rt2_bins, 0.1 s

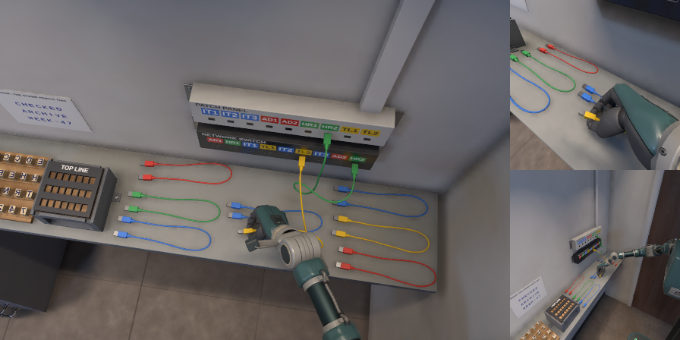R 574 -144 865, -12 42 -90, 97 25 -1, 2, tips 15 34 124, 16 57 126, 7 44 69, -10 41 61, -21 40 55. Base. Camera 247 -204 2076, 38 6 -93, 16 -99 0

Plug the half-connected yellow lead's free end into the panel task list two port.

0 128 127 128 140 132 127 255 128 128 128 128 128 128 128 128 128 128 128 128 128 128 128 128 128 128
